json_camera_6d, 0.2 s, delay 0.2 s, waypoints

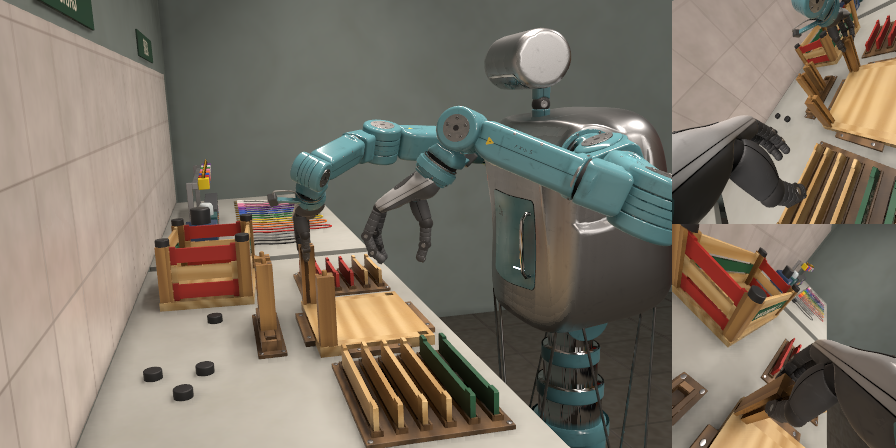R -70 65 1513, 6 98 20, -16 -18 97, 26, tips 15 25 124, 21 66 125, 4 67 125. L 106 48 1082, 5 98 19, 96 0 -26, 48, tips 15 -16 125, 21 -78 125, 4 -79 126. Base. Camera 1338, -5 -98 -19
{"right": {"position": [-0.070, 0.065, 1.513], "rotation": [-0.985, 0.092, -0.145, -0.160, -0.184, 0.970], "gripper": 0.026, "thumb": [0.015, 0.025, 0.124], "index": [0.021, 0.066, 0.125], "middle": [0.004, 0.067, 0.125]}, "left": {"position": [0.106, 0.048, 1.082], "rotation": [0.257, -0.197, 0.946, 0.965, -0.003, -0.263], "gripper": 0.048, "thumb": [0.015, -0.016, 0.125], "index": [0.021, -0.078, 0.125], "middle": [0.004, -0.079, 0.126]}, "base": [0.000, 0.000, 0.000]}

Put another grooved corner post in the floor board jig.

{"right": {"position": [-0.071, 0.064, 1.513], "rotation": [-0.985, 0.093, -0.145, -0.160, -0.184, 0.970], "gripper": 0.025, "thumb": [0.015, 0.025, 0.124], "index": [0.021, 0.066, 0.125], "middle": [0.004, 0.067, 0.125]}, "left": {"position": [0.078, 0.040, 1.107], "rotation": [0.259, -0.197, 0.945, 0.964, -0.002, -0.265], "gripper": 0.038, "thumb": [0.015, -0.021, 0.124], "index": [0.021, -0.075, 0.125], "middle": [0.004, -0.076, 0.125]}, "base": [0.000, 0.000, 0.000]}
